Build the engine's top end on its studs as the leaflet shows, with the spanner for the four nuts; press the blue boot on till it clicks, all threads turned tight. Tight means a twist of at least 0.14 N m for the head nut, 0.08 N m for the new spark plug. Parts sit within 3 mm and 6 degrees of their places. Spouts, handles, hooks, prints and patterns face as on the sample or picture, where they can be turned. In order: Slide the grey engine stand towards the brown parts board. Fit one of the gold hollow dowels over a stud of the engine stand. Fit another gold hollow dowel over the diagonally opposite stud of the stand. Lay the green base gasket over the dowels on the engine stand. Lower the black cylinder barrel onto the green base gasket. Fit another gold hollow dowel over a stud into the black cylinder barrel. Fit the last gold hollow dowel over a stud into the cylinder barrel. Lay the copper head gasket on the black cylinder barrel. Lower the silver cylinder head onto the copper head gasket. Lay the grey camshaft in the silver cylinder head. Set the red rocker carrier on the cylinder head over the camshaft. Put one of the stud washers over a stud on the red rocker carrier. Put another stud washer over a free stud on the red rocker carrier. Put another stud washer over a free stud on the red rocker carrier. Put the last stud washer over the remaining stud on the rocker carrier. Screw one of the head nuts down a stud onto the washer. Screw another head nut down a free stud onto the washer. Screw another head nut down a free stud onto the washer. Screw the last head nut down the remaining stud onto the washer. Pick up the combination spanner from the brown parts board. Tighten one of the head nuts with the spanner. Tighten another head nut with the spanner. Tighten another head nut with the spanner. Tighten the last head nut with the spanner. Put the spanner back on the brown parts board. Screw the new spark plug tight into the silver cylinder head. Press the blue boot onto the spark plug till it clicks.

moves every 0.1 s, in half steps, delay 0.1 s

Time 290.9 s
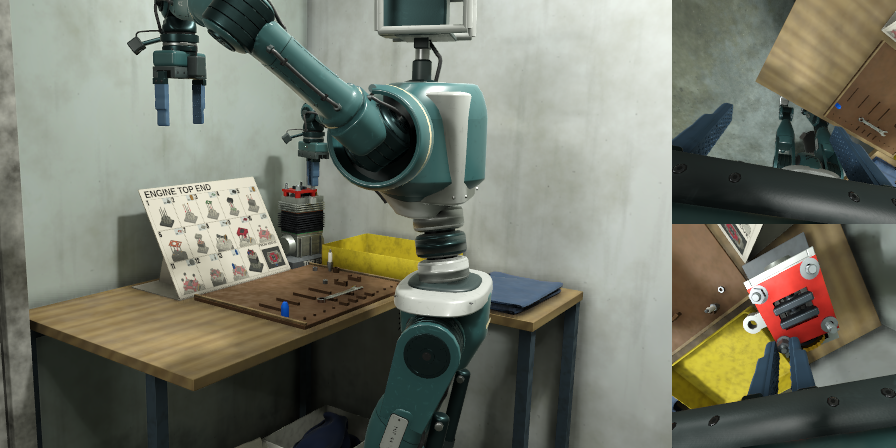C511 R481570792499600501456499590012e535523739 L428516587500600500532500595110e465474523

R500500500500602500500
R500500500500606500500
R500500500500606500500
R500500500500604500500
R500500500500604500500
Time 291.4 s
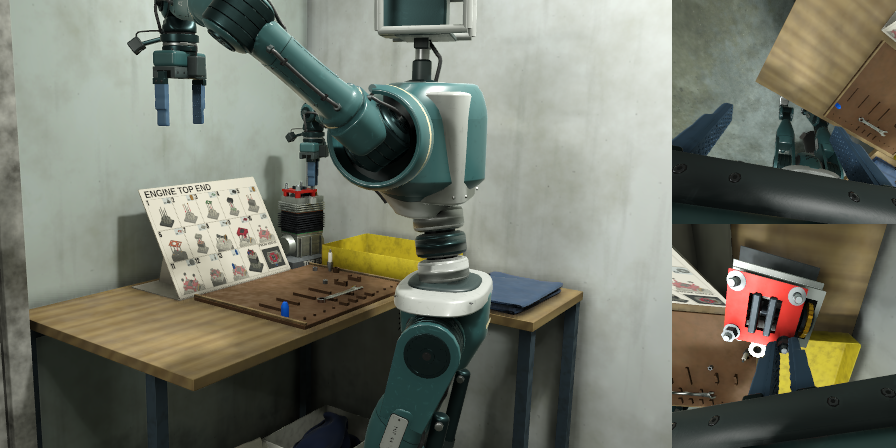C511 R481570792499600501549500587012e535523739 L428516587500600500532500595110e465474523

R500500500500604502500
R500500500500604502500
R500500500500606500500
R500500500500606500500
R500500500500606500500
